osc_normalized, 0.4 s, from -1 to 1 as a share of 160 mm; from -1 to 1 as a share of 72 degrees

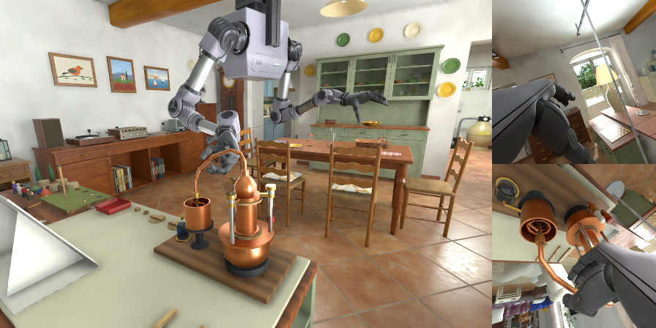R 286 -502 305, 27 -96 -3, 60 19 -78, 24, tips 15 27 124, 22 66 125, 5 67 125, -11 41 62, -27 38 56. L 457 249 426, 66 -26 -71, -75 -13 -65, 96, tips 15 12 123, 26 -105 124, 5 -106 125, -16 -106 122, -40 -102 103. Base. Camera 835 -888 467, -69 68 -25, 70 71 -1

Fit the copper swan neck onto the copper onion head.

[-0.025, 0.088, 0.003, 0.000, 0.000, 0.000, 0.49, 0.000, 0.000, 0.000, 0.000, 0.000, 0.000, 0.000, 0.000, 0.000, 0.002, 0.000, 0.014, -0.001, -0.001, 0.006, 0.000, 0.000, 0.000, 0.000, 0.000, 0.000, -1.00, 0.000, 0.000, 0.000, 0.000, 0.000, 0.000, 0.000, 0.000, 0.000, 0.000, 0.000, 0.000, 0.000, 0.000, 0.000, 0.000, 0.000, 0.000]
